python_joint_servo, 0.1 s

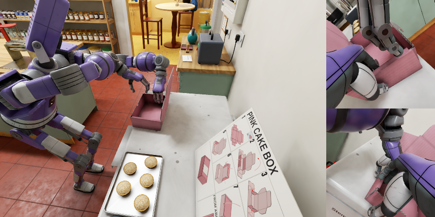R joints 145 7 -101 101 61 -79 95, 540 106 88, 15 1 -99, 98 9 15, 63, tips 15 7 124, 21 86 126, 4 86 125, -12 87 122. L joints 114 23 -60 51 101 -86 -69, 646 97 28, 6 -3 -100, 5 100 -3, 3, tips 17 -36 123, 23 -54 125, 4 -55 125, -12 -58 120. Torso joints 295. Base. Camera 777 -663 593, -10 77 -63, 99 13 0
right.servo_j([2.525, 0.125, -1.760, 1.771, 1.070, -1.382, 1.658])
right.gripper.move(0.063)
right.move_thumb(0.015, 0.007, 0.124)
right.move_index(0.021, 0.086, 0.126)
right.move_middle(0.004, 0.086, 0.125)
right.move_ring(-0.012, 0.087, 0.122)
left.servo_j([1.985, 0.399, -1.046, 0.884, 1.755, -1.495, -1.207])
left.gripper.move(0.003)
left.move_thumb(0.017, -0.036, 0.123)
left.move_index(0.023, -0.054, 0.125)
left.move_middle(0.004, -0.055, 0.125)
left.move_ring(-0.012, -0.058, 0.120)
torso.move(0.295)
base.move(0.000, 0.000, 0.000)

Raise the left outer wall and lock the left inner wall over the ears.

right.servo_j([2.518, 0.114, -1.765, 1.760, 1.066, -1.390, 1.673])
right.move_middle(0.004, 0.085, 0.125)
left.servo_j([1.980, 0.398, -1.048, 0.879, 1.752, -1.491, -1.211])
left.gripper.move(0.000)
left.move_thumb(0.020, -0.062, 0.111)
left.move_index(0.020, -0.040, 0.119)
left.move_middle(0.005, -0.047, 0.122)
